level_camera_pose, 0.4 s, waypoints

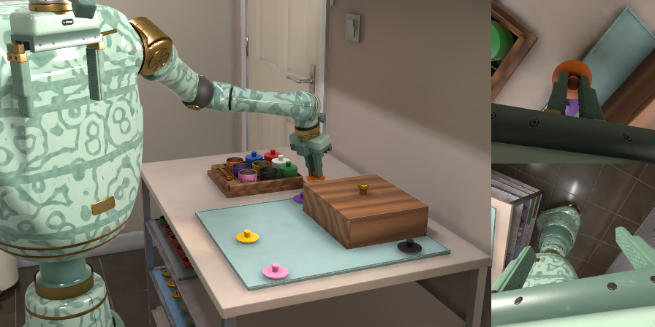R -254 191 854, -1 100 0, -57 0 -82, 110. L 193 593 1682, 20 97 17, 71 -2 -70, 15. Base. Camera 670, 0 32 95, 100 1 0
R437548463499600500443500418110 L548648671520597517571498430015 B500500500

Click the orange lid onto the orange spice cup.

R437548463500600500443500418110 L511644689519597518573498432008
